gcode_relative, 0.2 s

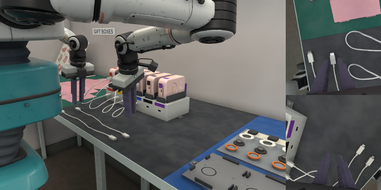R 413 -22 65, 20 19 -96, -93 -28 -25, 19. L 375 296 48, 0 18 -98, 100 -5 -1, 22. Base. Camera -84 -599 349, 67 69 -28, 72 -70 0

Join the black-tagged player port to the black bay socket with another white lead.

T1 G91 G1 X-11.4 Y-6.1 Z-2.9 A-6.0 B3.0 C-5.5 S18.9
T2 G91 G1 X-0.2 Y0.4 Z-0.8
